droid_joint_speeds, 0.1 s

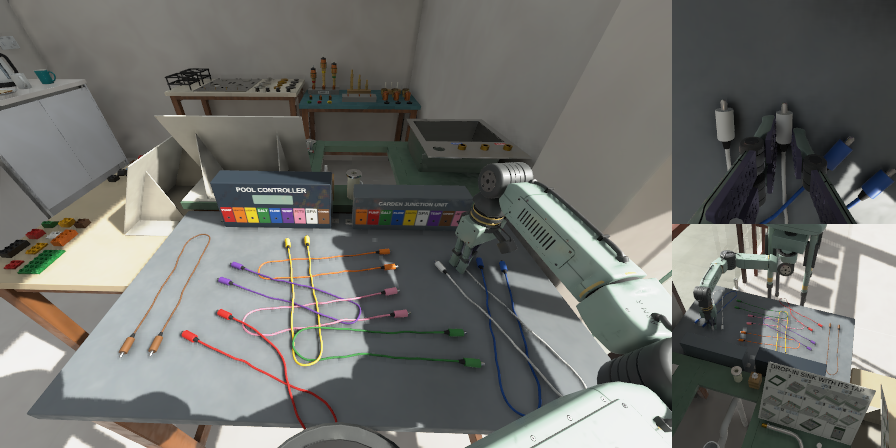R joints 78 93 -83 87 93 -95 -15, 703 -315 18, 3 2 -100, 42 -91 0, 13. Torso joints 596. Base. Camera 241 2 516, 78 2 -63, 2 -100 0

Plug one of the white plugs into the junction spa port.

[-0.03, 0.11, 0.15, -0.06, 0.12, -0.17, 0.09, 1.00, 0.000, 0.000, 0.000, 0.00]
